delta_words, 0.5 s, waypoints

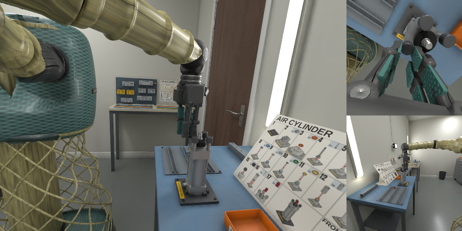R 53 158 490, 0 100 0, 42 0 -91, 20. Base. Camera 376, 1 22 97, 100 -6 0

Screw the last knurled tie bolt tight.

R right 1 away 17 cw 57 close 8 B500500500
